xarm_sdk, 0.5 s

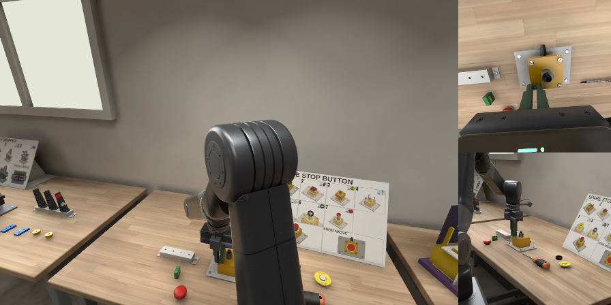R 391 303 69, 0 0 -100, 17 -98 0, 8. Base. Camera -85 42 639, 85 40 -34, 43 -90 0
arm.set_servo_cartesian([390.6, 302.6, 68.7, 179.9, -0.2, 10.0])
arm.set_gripper_position(60)
base.move(0.0, 0.0, 0.0)

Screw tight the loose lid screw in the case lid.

arm.set_servo_cartesian([390.5, 302.2, 68.1, 179.9, -0.2, -57.5])
arm.set_gripper_position(3)
base.move(0.1, 0.1, 0.0)
